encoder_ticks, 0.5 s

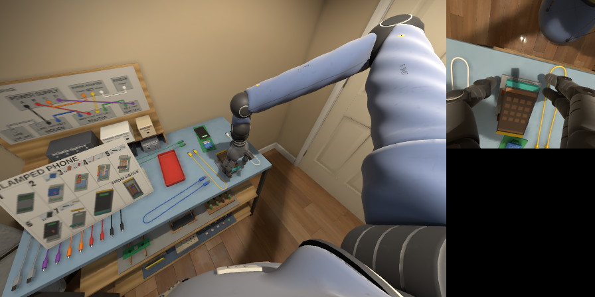R joints 109 42 -124 129 -65 -1 57, 580 -213 68, 0 0 -100, -43 90 0, 92, tips 0 -58 177, 15 56 178, -15 56 178. Torso joints 679. Base. Head -15 45. Camera 135 -27 696, 68 -17 -71, -25 -97 0
3294,2524,636,3511,1307,2034,2694,92,0,-58,177,15,56,178,-15,56,178,679,0,0,2048,1883,2562

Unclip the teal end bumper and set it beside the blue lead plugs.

3284,2523,634,3509,1311,2022,2693,88,0,-54,177,15,52,178,-15,52,178,678,0,0,2048,1883,2562
